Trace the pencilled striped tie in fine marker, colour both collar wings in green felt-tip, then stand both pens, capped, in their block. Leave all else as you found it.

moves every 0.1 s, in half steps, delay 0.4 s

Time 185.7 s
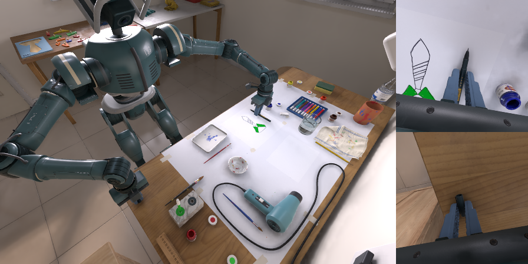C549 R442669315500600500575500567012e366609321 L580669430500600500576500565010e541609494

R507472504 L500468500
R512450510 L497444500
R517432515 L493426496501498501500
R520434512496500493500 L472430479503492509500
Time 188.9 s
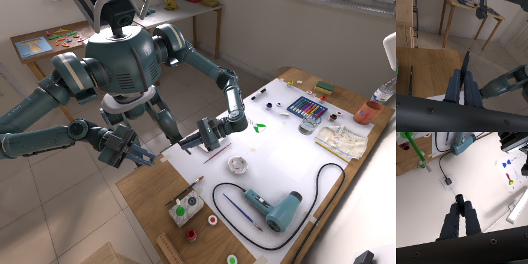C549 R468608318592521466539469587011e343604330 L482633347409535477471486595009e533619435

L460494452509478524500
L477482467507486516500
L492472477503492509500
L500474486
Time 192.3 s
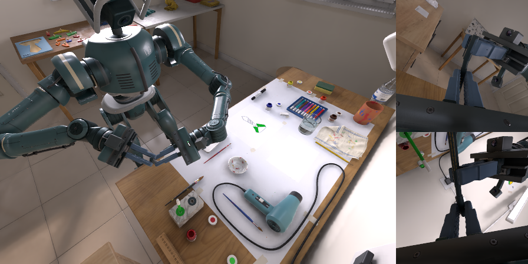C549 R468607319592521466539469587011e343604330 L466619324412517456454452575009e524618421

hold
hold
hold
L501494499
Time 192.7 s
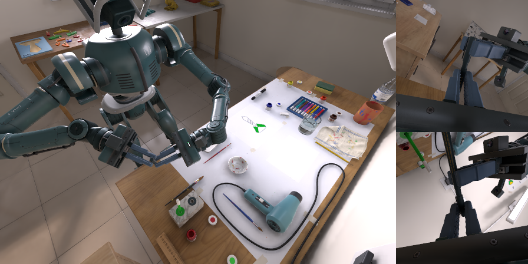C549 R468608318592521466539469587011e343604330 L466619322412513454453461579009e523621421

L502488496
L502482493
L502482493
L500482494
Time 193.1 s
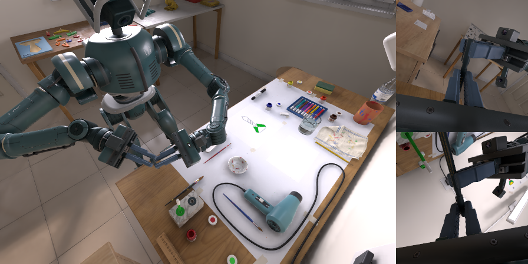C549 R468608318592521466539469587011e343604330 L466619322412511454453464580009e522622421

L502482493
L502482493
L503482494
L502484496
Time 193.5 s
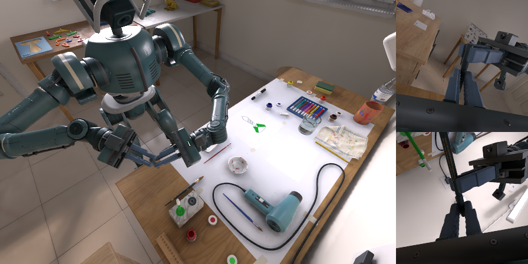C549 R468607318592520465540469587011e343604330 L466616321412512454453464580009e522620420

hold
hold
L500498500
L500508506
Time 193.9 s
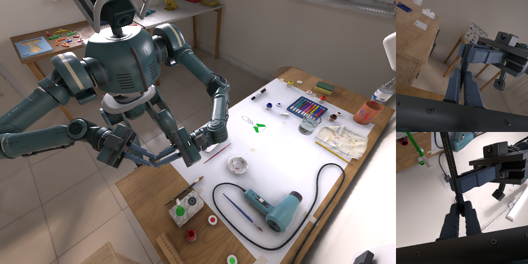C549 R468606317592519465540470587011e343604330 L466615320412513454453464581009e522619419

L500510506
L498510504
hold
L500504503
hold
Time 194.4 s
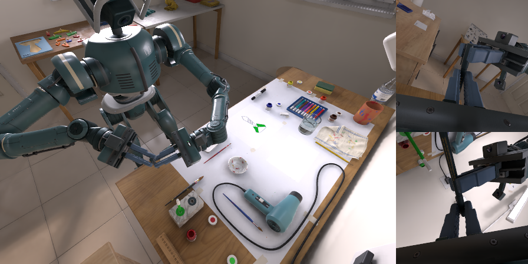C549 R468607318592520466539469587011e343604330 L466617321412511454453464580009e522620420

hold
hold
hold
hold
L501502501
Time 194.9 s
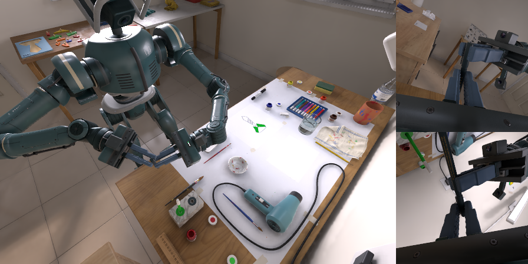C549 R468608318592521466539469587011e343604330 L466618321412511453453464580009e522621421

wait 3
L500504503
L501508504
L501502501
L502490496
L502480493
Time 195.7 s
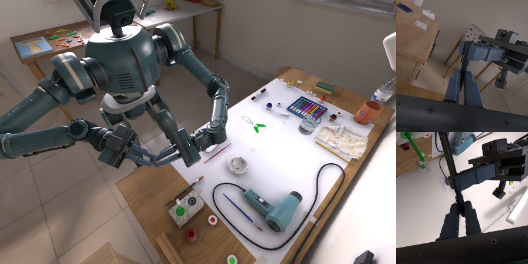C549 R468608318592521466539469587011e343604330 L466618321412511454453464580009e522621421

L502476493
L502478493
L503476492
L503476492
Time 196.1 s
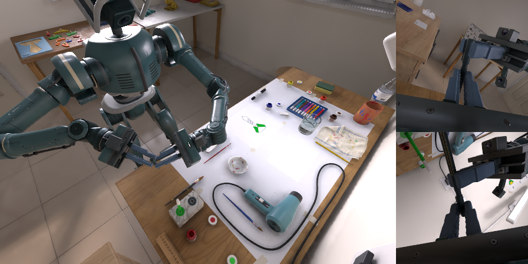C549 R468608318592521466539469587011e343604330 L466618321412511454453464580009e522622421

L502478493
hold
L502482496
hold
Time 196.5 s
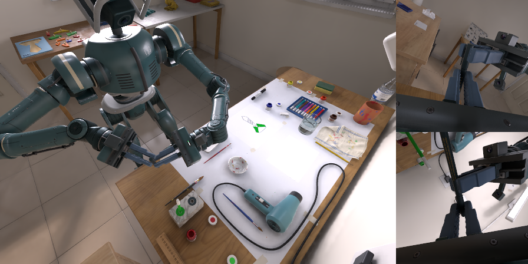C549 R468606318592519465539470587011e343604330 L466615320412513454453464580009e521619419

hold
L501498501
L498510507
L498514507
L500512506
hold
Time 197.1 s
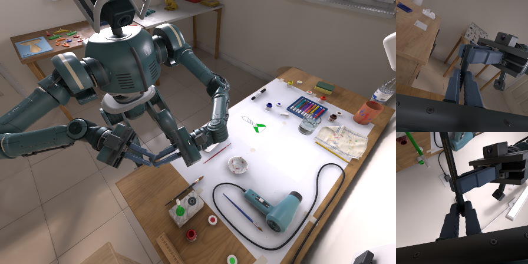C549 R468606317592518465540469587011e343604330 L466615320412513454453464581009e521618419

L500506503
hold
hold
L501500501e504492499
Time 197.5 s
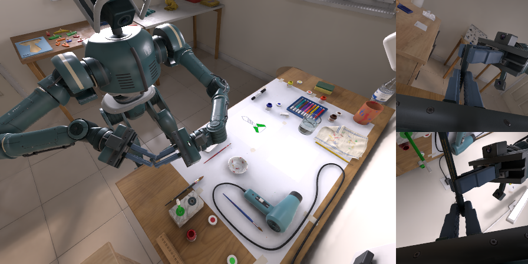C549 R468608318592521466539469587011e343604330 L466617321412511453453464580009e522621421

R500498497500500500512 L501498499
hold
L501500501
hold
L500502500499502499500
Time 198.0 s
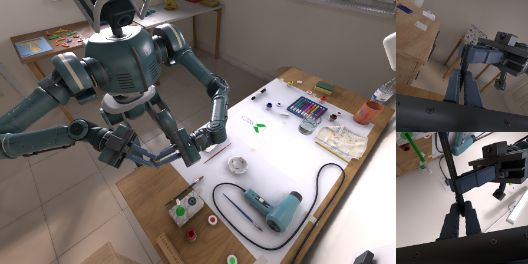C549 R468608319592521466539469587011e343604330 L466617321412511453453464580009e522621421

R503500500501498504500 L501502499496504490500
R503500500505496511500 L506500497492506483500
R503502500508494514500 L510500496489508477500
R504504499508494517500 L510502496487510471500
